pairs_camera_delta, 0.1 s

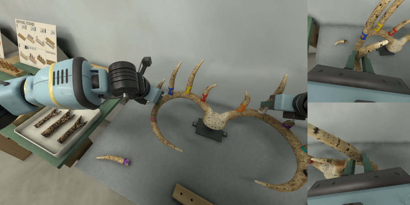R 434 8 465, 11 3 99, 99 12 -11, 22. L 13 -27 495, 42 14 90, 78 44 -44, 20. Base. Head 0 46. Camera 538, 0 -70 -72

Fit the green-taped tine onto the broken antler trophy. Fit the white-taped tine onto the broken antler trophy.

R: position x=+0 y=+1 z=+1 rotation rx=+0.0 ry=-0.3 rz=-0.3 grip=+19 | L: position x=+0 y=+1 z=+1 grip=+21 | base forward=+0 left=+0 turn_left=+0.0
